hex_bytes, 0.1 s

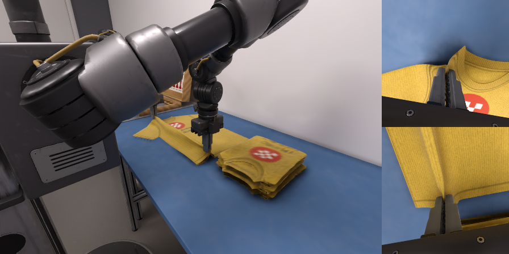R 51 337 582, 0 100 0, 80 0 60, 3. L -208 337 934, 0 100 0, 81 0 59, 4. Base. Camera 382, -1 40 92, 100 2 0

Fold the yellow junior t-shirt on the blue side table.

7FB82B7B0800800800FED7FC8307AE800800800FFF800800800
